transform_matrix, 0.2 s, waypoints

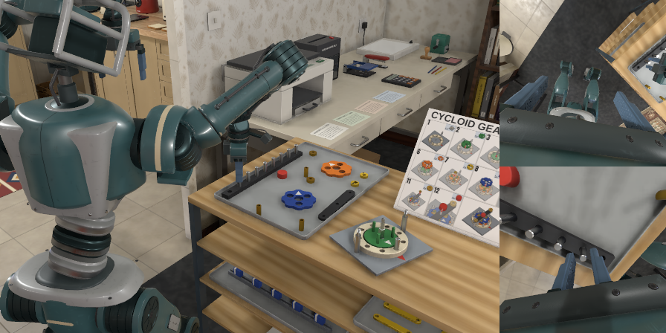R 394 -288 56, 0 0 -100, -98 -18 0, 26. L 351 28 372, 0 0 -100, 0 -100 0, 110. Base. Camera -868 -571 780, 86 17 -47, 19 -98 -1
right matrix: 0.182 -0.983 -0.004 0.394 -0.983 -0.182 0.003 -0.288 -0.004 0.003 -1.000 0.056; gripper: 0.026
left matrix: 1.000 0.000 0.000 0.351 0.000 -1.000 0.000 0.028 0.000 0.000 -1.000 0.372; gripper: 0.110
base: 0.000 0.000 0.000

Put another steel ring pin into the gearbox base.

right matrix: 0.181 -0.983 -0.002 0.394 -0.983 -0.181 0.003 -0.288 -0.004 0.002 -1.000 0.041
